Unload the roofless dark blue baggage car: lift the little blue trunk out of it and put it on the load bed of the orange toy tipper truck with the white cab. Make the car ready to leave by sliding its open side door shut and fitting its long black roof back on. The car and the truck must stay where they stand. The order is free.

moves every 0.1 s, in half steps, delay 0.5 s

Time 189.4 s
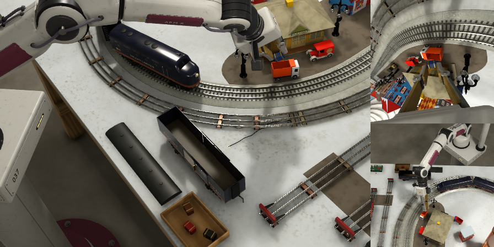C550 R528725487537583541410543493025

R500500500
hold
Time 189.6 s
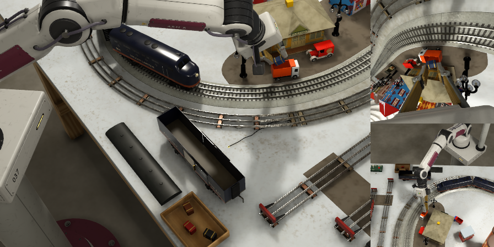C550 R528728487536584541410543493025

R500500500500500500500
R500502500500500500510
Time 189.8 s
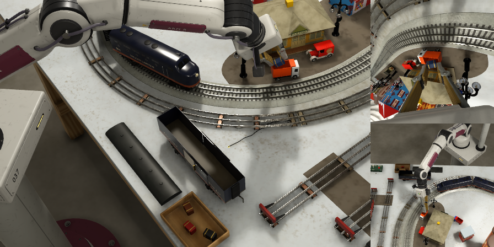C550 R528729487536584541410543493025

R500500500500500500507
R500500500
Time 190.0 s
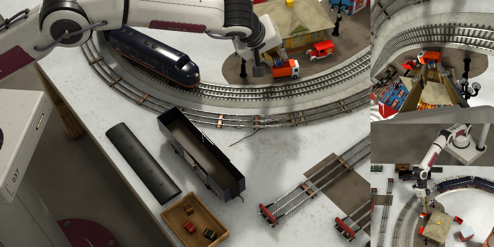C550 R528729487536584541410543493025

hold
hold
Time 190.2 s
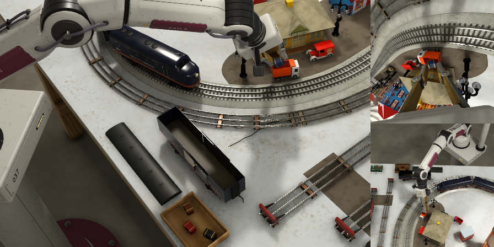C550 R528729487536584540410542493025

hold
hold
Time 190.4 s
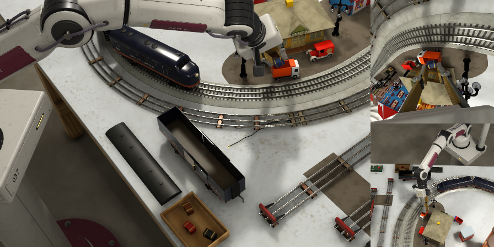C550 R528729487536584540410542492025

R501478496502500498500
R499456490501500496500
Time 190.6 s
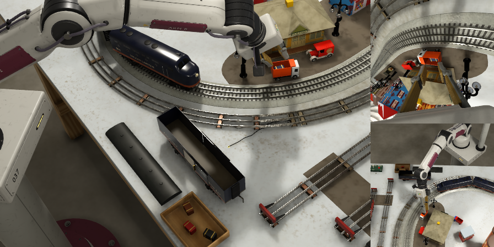C550 R528729487536584540410542493032

R485432478499500496500
R467424466496498499500
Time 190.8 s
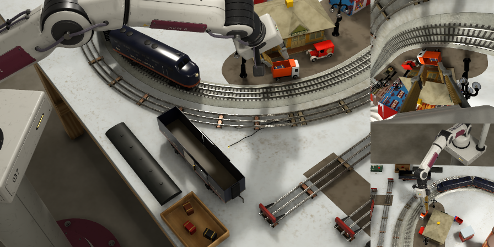C550 R528729487536584540410542492032

R440426450492498501500
R416436437490498503500
R397446428488498504500
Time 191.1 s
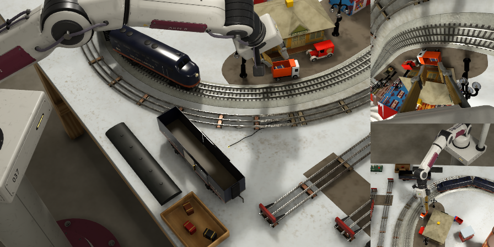C550 R528729487536584540410542493032

R388454425484496504500
R382464424478494503500
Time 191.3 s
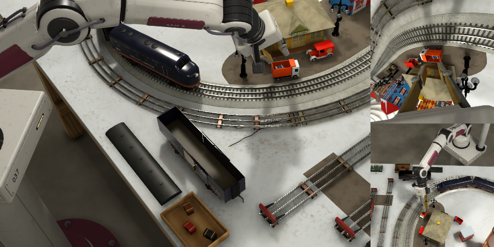C550 R528724486537583541410543493032

R380474424472492504500
R381488428464490505500
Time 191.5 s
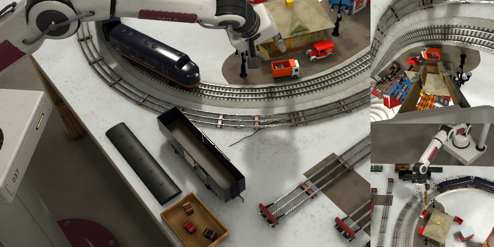C550 R524718483537584540410544492032

R385498431458488504500
R388506437452488505500
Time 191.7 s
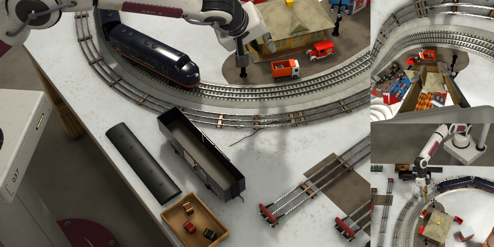C550 R517713477536585537410543490032

R392510439450488505500
R393512441450488505500
